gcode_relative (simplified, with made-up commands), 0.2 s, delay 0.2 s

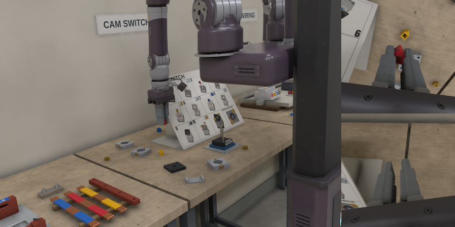R 455 -460 200, 72 18 -67, 25 -97 1, 13. L 390 108 129, 2 0 -100, -12 99 0, 14. Base. Camera -498 920 466, 70 -67 -25, -71 -70 -8

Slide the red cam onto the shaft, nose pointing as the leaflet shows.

T1 G91 G1 X0.0 Y0.0 Z0.0 A0.0 B0.0 C0.0 S12.4
T2 G91 G1 X-34.4 Y-38.4 Z2.6 A0.2 B-0.3 C-19.8 S0.5
